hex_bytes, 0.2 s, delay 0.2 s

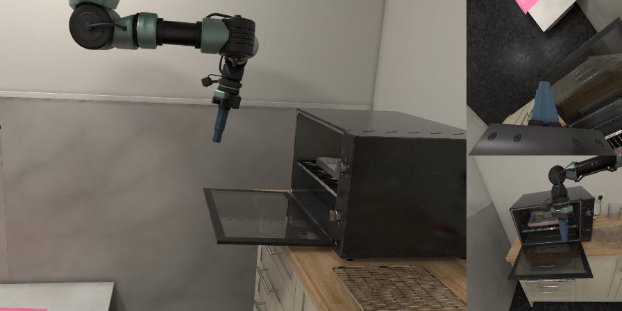R -34 252 1329, -18 98 -5, 59 15 79, 0. Camera 1465, 1 22 98, 100 -5 0

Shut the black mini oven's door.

6448309937B08A197CFE8
